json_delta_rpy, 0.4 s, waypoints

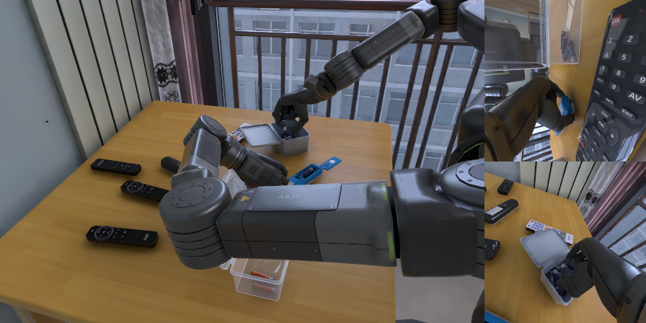R 566 -121 54, 7 25 -96, 100 -4 6, 0, tips 18 36 106, 19 57 108, 7 45 63, -10 43 56, -22 41 51. L 450 59 13, -7 -64 -76, 99 -12 1, 20, tips 15 -23 124, 14 -71 125, 7 -45 62, -10 -43 56, -22 -42 51. Base. Camera 51 587 573, 57 -59 -58, -74 -67 -5

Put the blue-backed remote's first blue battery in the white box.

{"right": {"position": {"x": 0.2, "y": 0.0, "z": -8.0}, "rotation": {"roll": -0.1, "pitch": 0.0, "yaw": 0.0}, "grip": 0.01, "thumb": {"thumb_x": 0.0, "thumb_y": 1.0, "thumb_z": -0.5}, "index": {"index_x": -0.1, "index_y": -1.0, "index_z": -0.5}, "middle": {"middle_x": 0.0, "middle_y": -0.2, "middle_z": 1.3}, "ring": {"ring_x": 0.7, "ring_y": -0.5, "ring_z": 0.1}, "little": {"little_x": 0.4, "little_y": 0.0, "little_z": 0.1}}, "left": {"position": {"x": -0.7, "y": 1.2, "z": -4.6}, "rotation": {"roll": 0.5, "pitch": 0.5, "yaw": 0.2}, "grip": 0.05, "thumb": {"thumb_x": 9.2, "thumb_y": -40.7, "thumb_z": -17.8}, "index": {"index_x": 7.6, "index_y": 39.6, "index_z": -17.4}, "middle": {"middle_x": 0.0, "middle_y": 0.0, "middle_z": -0.1}, "ring": {"ring_x": -0.5, "ring_y": 0.4, "ring_z": 0.7}, "little": {"little_x": 0.4, "little_y": 0.0, "little_z": -0.1}}, "base": {"forward": 0.1, "left": -0.1, "turn_left": 0.0}}
